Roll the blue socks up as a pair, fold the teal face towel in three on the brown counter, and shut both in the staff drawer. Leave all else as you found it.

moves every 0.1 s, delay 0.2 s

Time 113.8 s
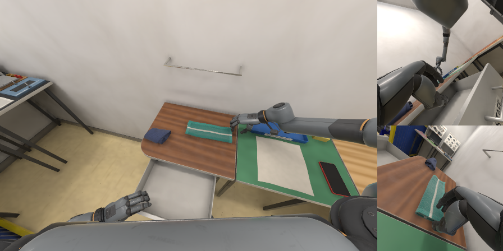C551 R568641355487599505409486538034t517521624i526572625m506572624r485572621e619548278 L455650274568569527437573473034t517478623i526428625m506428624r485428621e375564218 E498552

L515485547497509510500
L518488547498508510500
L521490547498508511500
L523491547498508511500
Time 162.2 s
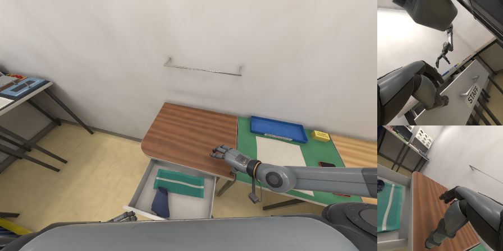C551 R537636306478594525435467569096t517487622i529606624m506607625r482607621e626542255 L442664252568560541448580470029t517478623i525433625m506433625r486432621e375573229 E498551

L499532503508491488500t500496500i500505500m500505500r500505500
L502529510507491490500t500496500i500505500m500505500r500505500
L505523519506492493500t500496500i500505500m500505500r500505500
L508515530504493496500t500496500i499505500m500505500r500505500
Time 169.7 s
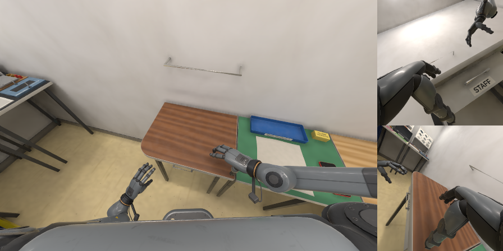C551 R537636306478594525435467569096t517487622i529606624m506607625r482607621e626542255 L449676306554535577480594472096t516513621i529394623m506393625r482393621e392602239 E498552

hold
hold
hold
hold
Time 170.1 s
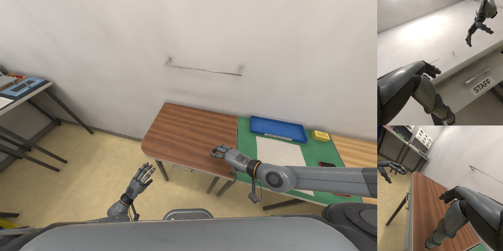C551 R537636306478594525435467569096t517487622i529606624m506607625r482607621e626542255 L449676306554534577480594472096t516513621i529394623m506393625r482393621e393602239 E498552

hold
hold
hold
hold
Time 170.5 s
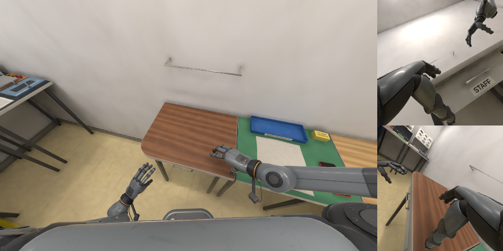C551 R537636307478594525435467569096t517487622i529606624m506607625r482607621e626542255 L449676306554534577480594472096t516513621i529394623m506393625r482393621e393602239 E498552

hold
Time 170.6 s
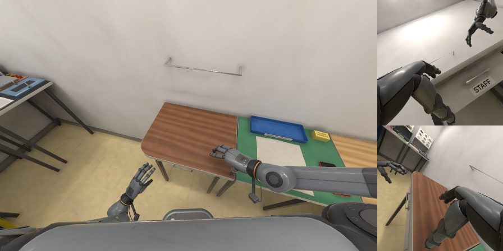C551 R537636307478594525435467569096t517487622i529606624m506607625r482607621e626542255 L449676306554534577480594472096t516513621i529394623m506393625r482393621e393602239 E498552

hold
hold
hold
hold
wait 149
done
